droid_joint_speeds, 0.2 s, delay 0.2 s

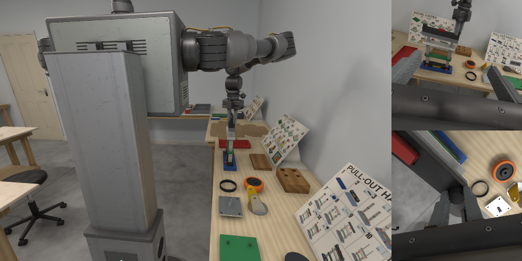R joints 100 53 -115 114 -72 -2 3, 454 -373 1077, 0 0 -100, -56 -83 0, 23. L joints 83 48 -119 111 12 25 -113, 469 73 1182, 0 -99 -15, -100 0 0, 110. Torso joints 921. Base. Camera -523 -279 1353, 94 11 -33, 11 -99 -2

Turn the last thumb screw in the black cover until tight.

[-0.02, -0.01, 0.04, 0.00, -0.04, -0.01, 0.96, 1.00, 0.00, 0.00, 0.00, 0.00, 0.00, 0.00, 0.00, 0.00, -0.003, 0.000, 0.000, 0.00]
